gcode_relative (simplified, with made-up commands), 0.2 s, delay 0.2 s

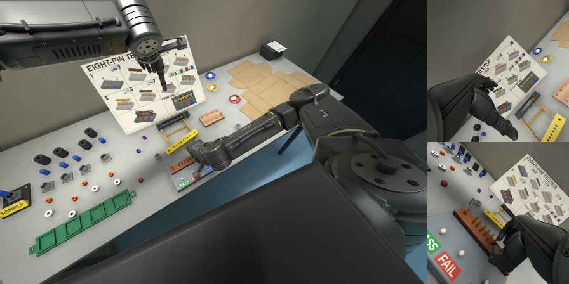R 390 -67 864, 9 3 -100, 93 35 9, 4, tips 15 27 90, 15 50 89, 6 36 62, -8 34 55, -18 33 50. L 566 -46 1121, 0 0 -100, -100 0 0, 81, tips 13 10 103, 18 -89 104, 3 -90 105, -11 -90 102, -24 -88 86. Base. Camera 114 -28 1434, 47 -21 -86, -40 -92 0

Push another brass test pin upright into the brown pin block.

T1 G91 G1 X27.5 Y-29.9 Z18.1 A0.1 B0.5 C-2.8 S7.4
T1 M100 (index) 0.8 -1.8 -2.2
